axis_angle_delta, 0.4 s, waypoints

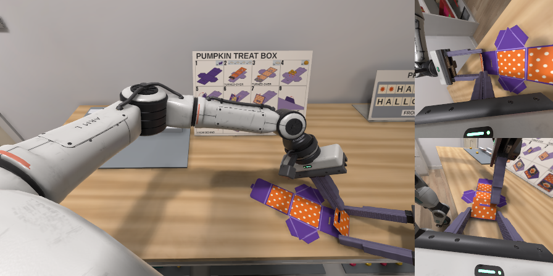R 491 -148 18, 0 85 -53, 100 0 0, 75. L 517 -113 47, 1 -69 -73, -2 73 -69, 0. Base. Head 31 43. Camera 141 43 499, 63 38 -68, 52 -86 0

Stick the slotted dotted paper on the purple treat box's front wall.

right position: 0.0 0.0 0.0; gripper: 7.0
left position: 0.0 0.1 -0.7; rotation: 1.00 0.02 0.00 17.9
base: 0.0 0.0 0.0
head: -0.1 0.0
